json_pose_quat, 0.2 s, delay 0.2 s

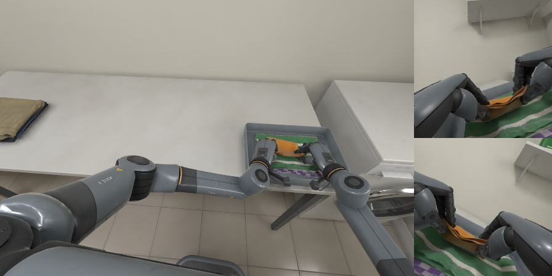R 568 -289 873, 50 29 -82, 84 6 54, 1, tips 16 34 125, 24 51 125, 6 52 126, -13 49 121. L 567 -192 873, 51 -45 -74, -84 -6 -54, 1, tips 16 -34 125, 24 -51 125, 6 -53 126, -13 -49 121. Base. Head 9 52. Camera 125 11 1466, 61 9 -78, 15 -99 0
{"right": {"position": [0.568, -0.289, 0.873], "rotation": [0.098, 0.621, 0.723, 0.287], "gripper": 0.001, "thumb": [0.016, 0.034, 0.125], "index": [0.024, 0.051, 0.125], "middle": [0.006, 0.052, 0.126], "ring": [-0.013, 0.049, 0.121]}, "left": {"position": [0.567, -0.192, 0.873], "rotation": [0.036, -0.633, 0.684, -0.361], "gripper": 0.001, "thumb": [0.016, -0.034, 0.125], "index": [0.024, -0.051, 0.125], "middle": [0.006, -0.053, 0.126], "ring": [-0.013, -0.049, 0.121]}, "base": [0.000, 0.000, 0.000], "head": [0.150, 0.900]}

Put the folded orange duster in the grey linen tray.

{"right": {"position": [0.565, -0.288, 0.873], "gripper": 0.002, "thumb": [0.017, 0.037, 0.123], "index": [0.025, 0.060, 0.123], "middle": [0.006, 0.059, 0.123], "ring": [-0.014, 0.058, 0.121]}, "left": {"position": [0.564, -0.191, 0.873], "gripper": 0.003, "thumb": [0.017, -0.036, 0.123], "index": [0.025, -0.061, 0.124], "middle": [0.006, -0.059, 0.124], "ring": [-0.014, -0.058, 0.121]}}
